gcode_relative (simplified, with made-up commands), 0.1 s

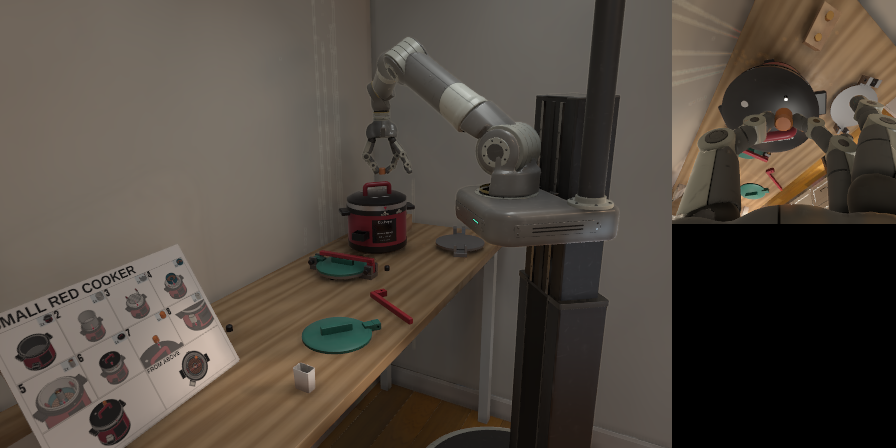R 255 -648 288, 0 1 -100, -100 10 0, 19, tips 0 -23 175, 30 94 176, 0 19 177, -30 95 176. Base. Camera 553 1142 607, -6 -96 -28, -100 8 -5

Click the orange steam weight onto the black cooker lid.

G91 G1 X-1.5 Y-2.0 Z-2.3 A0.0 B-0.1 C0.5 S3.9
